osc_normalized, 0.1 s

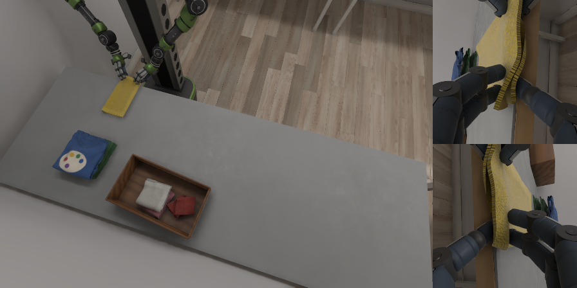R 267 -41 798, 80 54 -26, 30 0 95, 5, tips 0 -14 146, 12 10 146, -12 6 147. L 270 53 797, 81 -53 -26, -30 0 -95, 3, tips 0 13 146, 12 -8 148, -12 -7 148. Base. Camera 887 732 1835, -33 -9 -94, -28 96 1

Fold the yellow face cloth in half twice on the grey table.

[0.002, -0.003, 0.014, -0.002, 0.021, -0.007, 1.00, 0.000, 0.000, 0.000, 0.000, 0.000, 0.000, 0.000, 0.000, 0.000, 0.002, 0.004, 0.014, 0.004, 0.024, 0.007, 1.00, 0.000, 0.000, 0.000, 0.000, 0.000, 0.000, 0.000, 0.000, 0.000, 0.000, 0.000, 0.000]
